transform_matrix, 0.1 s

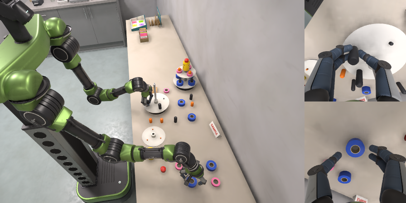R 667 -419 57, 0 0 -100, -77 63 0, 66, tips 0 -42 146, 12 41 146, -12 41 146. L 499 153 68, 0 -5 -100, 70 72 -4, 9, tips 0 13 143, 12 -15 145, -12 -13 145. Base. Camera 486 -746 1044, 3 68 -73, 99 -13 -7
right matrix: -0.634 -0.773 -0.002 0.667 -0.773 0.634 0.001 -0.419 0.001 0.002 -1.000 0.057; gripper: 0.066; thumb: 0.000 -0.042 0.146; index: 0.012 0.041 0.146; middle: -0.012 0.041 0.146
left matrix: -0.718 0.696 0.000 0.499 0.695 0.717 -0.052 0.153 -0.036 -0.038 -0.999 0.068; gripper: 0.009; thumb: 0.000 0.013 0.143; index: 0.012 -0.015 0.145; middle: -0.012 -0.013 0.145
base: 0.000 0.000 0.000

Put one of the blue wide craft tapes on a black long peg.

right matrix: -0.634 -0.773 -0.003 0.666 -0.773 0.634 0.001 -0.419 0.001 0.003 -1.000 0.057; thumb: 0.000 -0.042 0.145
left matrix: -0.718 0.696 -0.005 0.498 0.696 0.717 -0.051 0.153 -0.032 -0.040 -0.999 0.052; gripper: 0.000; thumb: 0.000 -0.021 0.121; index: 0.012 0.013 0.131; middle: -0.012 0.015 0.131
